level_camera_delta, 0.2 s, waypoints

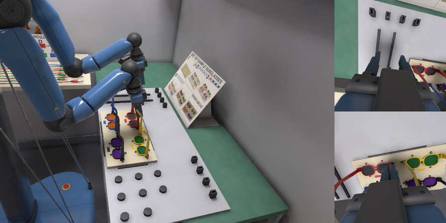R -53 593 866, 21 97 7, 30 0 -95, 7. L -75 561 1149, 20 98 6, 30 0 -95, 54. Base. Camera 1503, 7 54 84, 99 -13 0

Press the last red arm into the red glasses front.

R500500500500500500523 L500500500 B500500500
